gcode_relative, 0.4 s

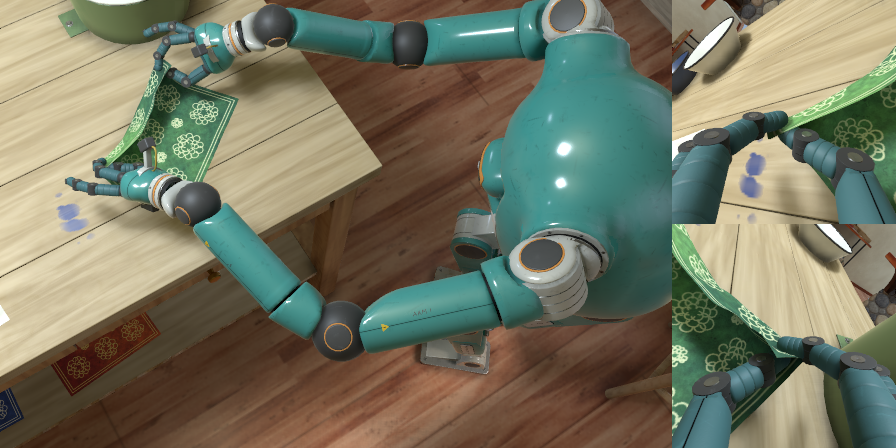R 796 -61 929, 84 29 -46, 53 -64 56, 20, tips 0 -3 142, 12 2 140, -12 66 146. L 826 164 931, 84 -30 -46, -53 -64 -56, 22, tips 0 3 142, 12 -5 144, -12 -66 146. Camera 390 662 2124, 2 -38 -92, -97 -22 7

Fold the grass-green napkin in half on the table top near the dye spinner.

T1 G91 G1 X-16.1 Y0.7 Z-15.4 A0.1 B2.0 C1.6 S5.0
T2 G91 G1 X-22.8 Y2.9 Z-18.1 A0.2 B2.2 C1.5 S17.9
